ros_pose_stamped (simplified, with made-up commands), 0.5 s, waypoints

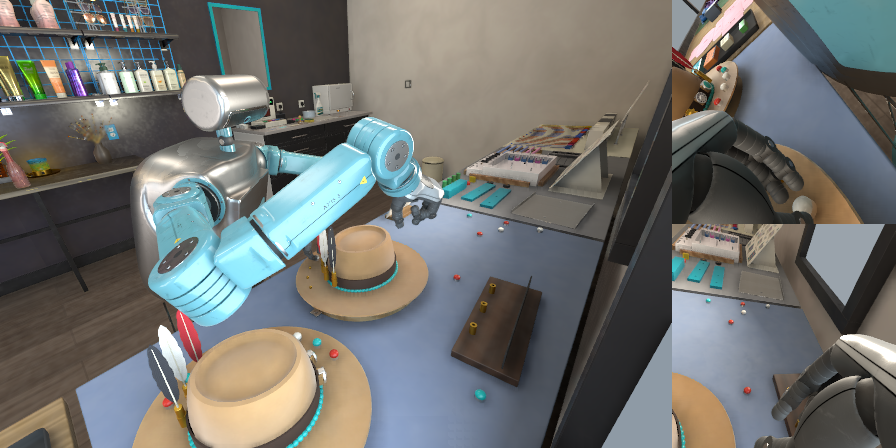R 562 -260 1062, -14 40 -91, 94 34 0, 9, tips 16 30 124, 16 64 125, 7 44 74. L 336 -36 860, 1 1 -100, 50 86 1, 18, tips 16 -31 124, 24 -63 126, 6 -64 125. Base. Camera 467 -794 1320, -8 90 -44, 100 6 -6
right_pose: {position: {x: 0.5620, y: -0.2598, z: 1.0622}, orientation: {x: -0.561, y: -0.799, z: -0.125, w: 0.177}}
right_gripper: {position: 0.0087}
right_thumb: {thumb_x: 0.0155, thumb_y: 0.0299, thumb_z: 0.1240}
right_index: {index_x: 0.0156, index_y: 0.0637, index_z: 0.1253}
right_middle: {middle_x: 0.0065, middle_y: 0.0435, middle_z: 0.0743}
left_pose: {position: {x: 0.3364, y: -0.0363, z: 0.8603}, orientation: {x: 0.260, y: 0.966, z: 0.004, w: 0.003}}
left_gripper: {position: 0.0177}
left_thumb: {thumb_x: 0.0155, thumb_y: -0.0305, thumb_z: 0.1241}
left_index: {index_x: 0.0239, index_y: -0.0630, index_z: 0.1255}
left_middle: {middle_x: 0.0059, middle_y: -0.0635, middle_z: 0.1251}
base: {forward: 0.0000, left: 0.0000, turn_left: 0.000}

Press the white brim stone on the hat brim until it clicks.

right_pose: {position: {x: 0.5618, y: -0.2596, z: 1.0621}, orientation: {x: -0.561, y: -0.799, z: -0.125, w: 0.177}}
right_gripper: {position: 0.0093}
right_thumb: {thumb_x: 0.0153, thumb_y: 0.0304, thumb_z: 0.1240}
right_index: {index_x: 0.0155, index_y: 0.0635, index_z: 0.1253}
right_middle: {middle_x: 0.0065, middle_y: 0.0436, middle_z: 0.0745}
left_pose: {position: {x: 0.3357, y: -0.0369, z: 0.8637}, orientation: {x: 0.260, y: 0.965, z: 0.004, w: 0.003}}
left_gripper: {position: 0.0103}
left_thumb: {thumb_x: 0.0154, thumb_y: -0.0337, thumb_z: 0.1241}
left_index: {index_x: 0.0235, index_y: -0.0582, index_z: 0.1255}
left_middle: {middle_x: 0.0059, middle_y: -0.0596, middle_z: 0.1250}
base: {forward: -0.0001, left: -0.0001, turn_left: 0.000}
